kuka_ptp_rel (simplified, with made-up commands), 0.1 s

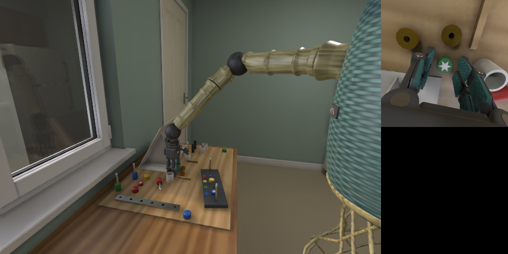R joints 95 32 39 82 -74 -43 37, 800 -284 28, 0 1 -100, -6 100 1, 44. Torso joints 825. Base. Camera 331 539 563, 39 -88 -28, -91 -41 1

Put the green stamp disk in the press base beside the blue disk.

PTP_REL {A1 -0.05, A2 -0.01, A3 0.05, A4 -0.09, A5 0.11, A6 -0.08, A7 -0.11}
GRIP(4.2)
